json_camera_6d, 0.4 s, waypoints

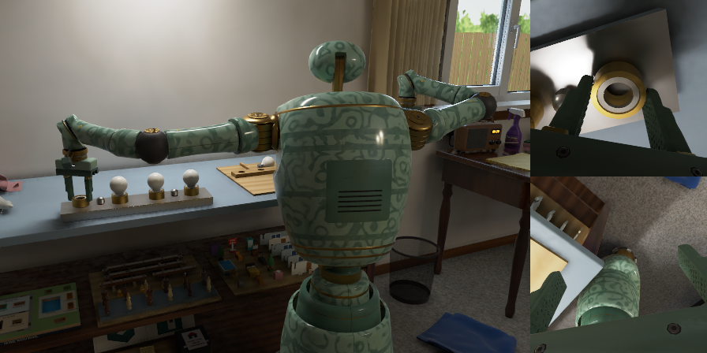R 539 -156 1798, -2 96 28, 98 7 -19, 110. L -566 62 1412, -2 95 30, -99 -6 13, 49. Base. Camera 522, 1 -96 -28
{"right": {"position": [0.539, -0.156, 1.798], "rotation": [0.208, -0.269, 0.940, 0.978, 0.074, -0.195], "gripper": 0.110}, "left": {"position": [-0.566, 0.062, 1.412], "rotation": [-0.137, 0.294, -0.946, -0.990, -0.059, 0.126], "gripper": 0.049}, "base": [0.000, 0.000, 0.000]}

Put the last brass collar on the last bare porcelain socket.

{"right": {"position": [0.539, -0.156, 1.798], "rotation": [0.208, -0.269, 0.940, 0.978, 0.074, -0.195], "gripper": 0.110}, "left": {"position": [-0.566, 0.066, 1.414], "rotation": [-0.137, 0.294, -0.946, -0.990, -0.059, 0.126], "gripper": 0.039}, "base": [0.000, 0.000, 0.000]}
